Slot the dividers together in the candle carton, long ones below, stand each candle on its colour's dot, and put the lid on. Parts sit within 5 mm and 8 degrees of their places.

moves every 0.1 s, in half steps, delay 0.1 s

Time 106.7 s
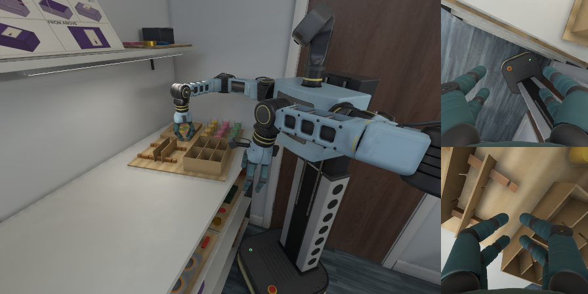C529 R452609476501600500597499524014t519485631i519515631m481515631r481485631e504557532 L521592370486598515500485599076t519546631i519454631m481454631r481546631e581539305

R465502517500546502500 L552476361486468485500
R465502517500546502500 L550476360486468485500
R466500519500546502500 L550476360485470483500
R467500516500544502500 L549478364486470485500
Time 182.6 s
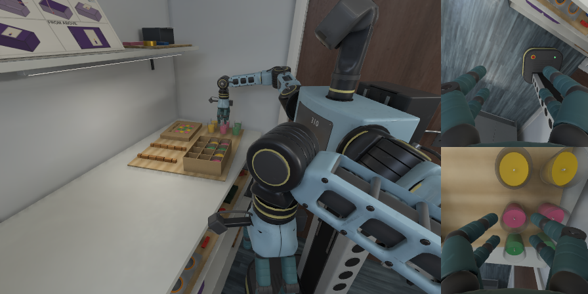C529 R503613540500600500525500597043t519470631i519530631m481530631r481470631e574545514 L514585300500600500493500600076t519546631i519454631m481454631r481546631e575552259

R501526498
hold
hold
Rt500505500i500495500m500495500r500505500
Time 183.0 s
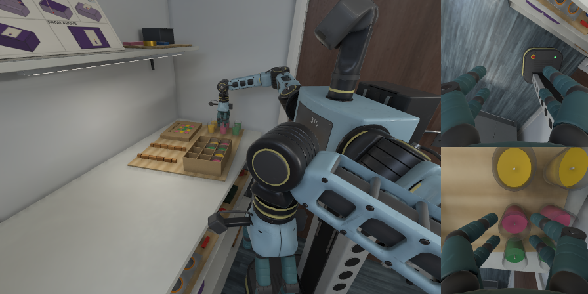C529 R503616540500600500525500597043t519470631i519530631m481530631r481470631e573545514 L514585300500600500493500600076t519546631i519454631m481454631r481546631e575552259

hold
R502498500t500505500m500495500r500505500
Rt500505500i500495500m500495500r500505500
Rt500505500i500495500m500495500r500505500
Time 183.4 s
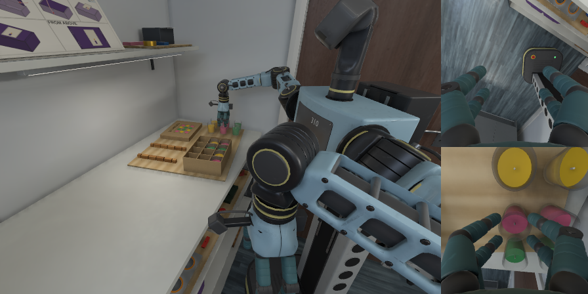C529 R503616540500600500525500597033t519475631i519525631m481525631r481475631e573545514 L514585300500600500493500600076t519546631i519454631m481454631r481546631e575552259

Rt500505500m500495500r500505500
Rt500503499i500496499m500495499r500505499
Rt500505498i500492497m500491497r500509497
hold
Rr500507498
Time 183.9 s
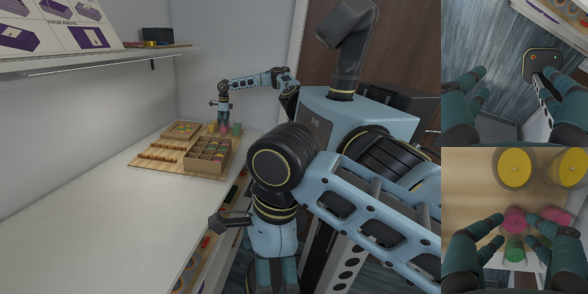C529 R503616540500600500525500597025t519479631i519521630m481522631r481479631e573545514 L514585300500600500493500600076t519546631i519454631m481454631r481546631e575552259

Rt500505499i500493499m500492498r500507498
Rt500505499i500493499m500492498r500508498
Rt500505499i500491498m500491498r500509498
Rt500506498i500490497m500489497r500510497
Ri500489496m500488496r500512496
R502500500t500507498i500488496m500487496r500513496
R502488500t499508497i500486495m500485495r500514495
R502472500t499509497i500485495m500484495r500516495
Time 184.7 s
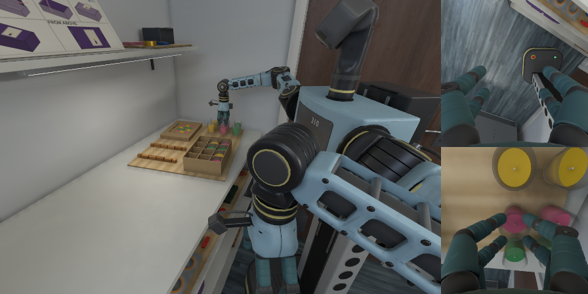C529 R503616540500600500525500597020t519482630i519519630m481519630r481481630e573545514 L514585300500600500493500600076t519546631i519454631m481454631r481546631e575552259

R502444500t499510497i500484494m500483494r500517494
R503418497t499510496i500483493m500482493r500518493
R500398494t499511496i500481493m500480492r500519492
R496394483t499512495i500480492m500479491r500521491
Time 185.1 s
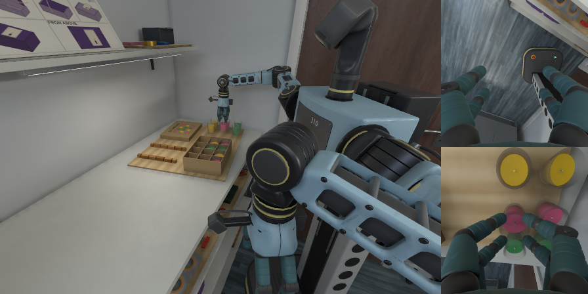C529 R503606540499600500525500597020t519482630i519519630m481519630r481481630e575544513 L514585300500600500493500600076t519546631i519454631m481454631r481546631e575552259

R478416454t499513495i500479491m500478491r500522491
R459444419t499514494i500478490m500477490r500523490
R444472390
R436486376
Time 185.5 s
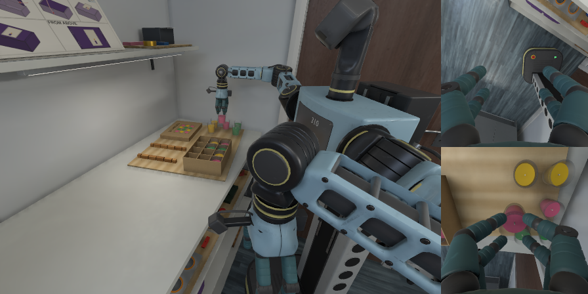C529 R498595530500600500525500597020t519482630i519519630m481519630r481481630e572544514 L514585300500600500493500600076t519546631i519454631m481454631r481546631e575552259

R434496368500502500500
R434498366
R434500366
R432500368
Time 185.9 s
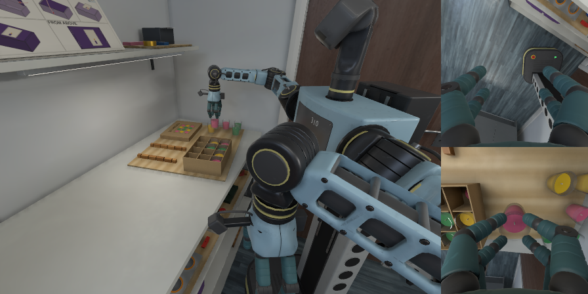C529 R487595510500600501526499597020t519482630i519519630m481519630r481481630e563549514 L514585300500600500493500600076t519546631i519454631m481454631r481546631e575552259

R436500376
R443500386
R455500408e428534483
R469498433
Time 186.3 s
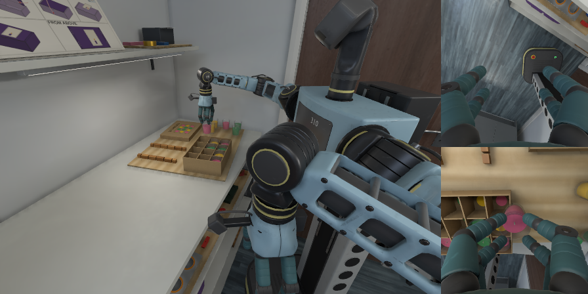C529 R478595492500600501526499597020t519482630i519519630m481519630r481481630e550558512 L514585300500600500493500600076t519546631i519454631m481454631r481546631e575552259

R482498461
R493498481
hold
hold
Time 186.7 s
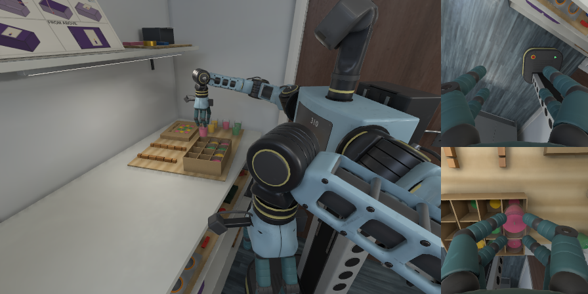C529 R476595487500600501526500597020t519482630i519519630m481519630r481481630e546559510 L514585300500600500493500600076t519546631i519454631m481454631r481546631e575552259

hold
R502512500
R502528500
R502552500
R502568500
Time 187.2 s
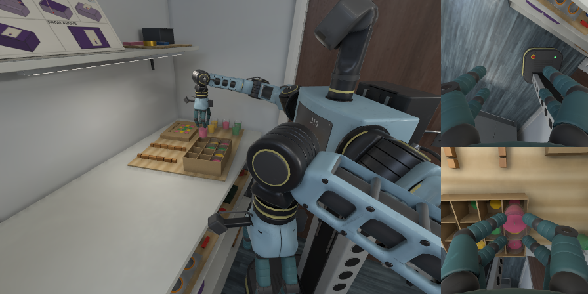C529 R476598487500600500526500597020t519482630i519519630m481519630r481481630e547559511 L514585300500600500493500600076t519546631i519454631m481454631r481546631e575552259

R502574500
R502570500
R502558500
R504546501t499513495
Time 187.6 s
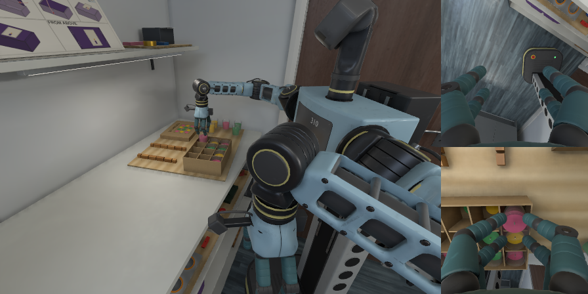C529 R475609487500600500526500597020t519482630i519519630m481519630r481481630e548560511 L514585300500600500493500600076t519546631i519454631m481454631r481546631e575552259

R504528501t499509497i500484494m500483494r500517494
Rt499501499i500495498m500495498r500505498
R502504500t499495501i500504501m500503501r500496501
Rt499494501i500505501m500504501r500495501
